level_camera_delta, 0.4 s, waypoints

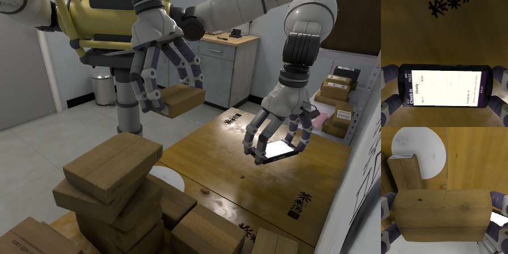R -38 295 705, 29 93 -24, 61 1 79, 152, tips 29 -91 236, 29 86 235, -29 86 235, -29 -91 235. L 318 488 726, 0 100 0, -90 0 -43, 159, tips 30 94 236, 29 -91 235, -29 -91 235, -29 94 234. Camera 591, 2 50 87, 100 -4 0

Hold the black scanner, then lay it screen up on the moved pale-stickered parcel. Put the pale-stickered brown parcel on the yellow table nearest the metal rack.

R531627575501500499485t500504500i500487501m500487501r500517501 L500499500500500500486t500494501i500515502m500515502r500481502
